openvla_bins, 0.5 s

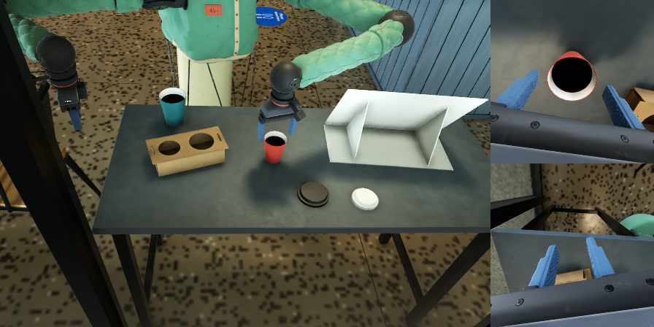R -475 -123 1101, -6 70 72, -33 -69 64, 41. L 98 -93 1225, -7 70 71, -94 20 -28, 94. Base. Camera 1765, 6 -70 -72

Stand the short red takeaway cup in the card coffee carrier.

128 128 128 128 128 128 96 127 143 143 128 128 128 158 128 128 128
